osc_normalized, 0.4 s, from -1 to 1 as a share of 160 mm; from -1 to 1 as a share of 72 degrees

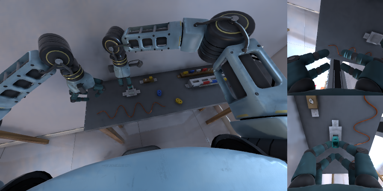R 463 23 948, 0 0 -100, -100 -3 0, 11, tips 19 -13 130, 19 15 130, -19 5 130, -19 -5 130. L 392 170 975, 0 0 -100, 29 -96 0, 23, tips 19 20 109, 19 -20 109, -19 -20 109, -19 20 109. Base. Head -10 58. Camera 122 -11 1358, 52 -9 -85, -17 -98 0

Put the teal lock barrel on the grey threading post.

[-0.004, -0.010, -0.001, 0.000, 0.000, 0.000, 1.00, 0.000, 0.000, 0.000, 0.000, 0.000, 0.000, 0.000, 0.000, 0.000, 0.000, 0.000, 0.000, 0.000, 0.000, 0.000, 0.000, 0.000, 0.000, 0.58, 0.000, 0.000, 0.000, 0.000, 0.000, 0.000, 0.000, 0.000, 0.000, 0.000, 0.000, 0.000, 0.000, 0.000, 0.000, 0.000, 0.000]
